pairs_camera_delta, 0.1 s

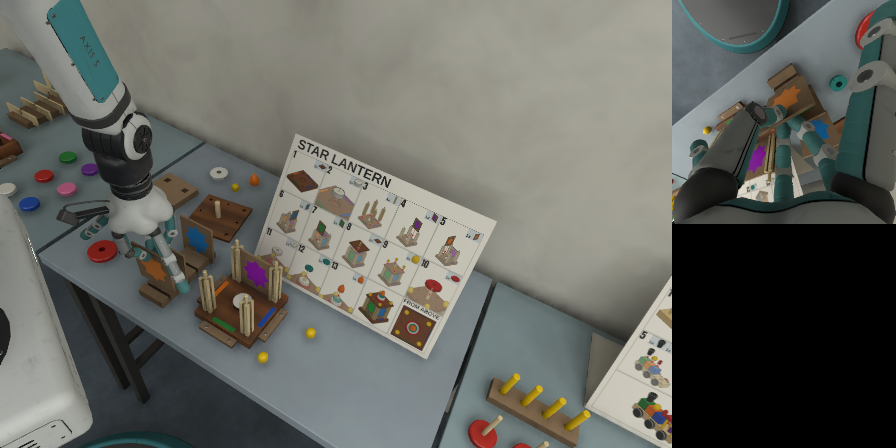R -335 49 772, -13 70 70, 45 -59 67, 4, tips 0 -9 147, 109 -36 133, 7 8 147, -7 9 147, -109 -35 133. Base. Camera 755, 13 -70 -70

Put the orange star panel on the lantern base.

position x=+20 y=-14 z=-20 rotation rx=+1.4 ry=-8.0 rz=-8.0 grip=-4 thumb thumb_x=+0 thumb_y=+3 thumb_z=-1 index index_x=+0 index_y=+0 index_z=+0 middle middle_x=-3 middle_y=-3 middle_z=-1 ring ring_x=+2 ring_y=-2 ring_z=-1 little little_x=+0 little_y=+0 little_z=+0
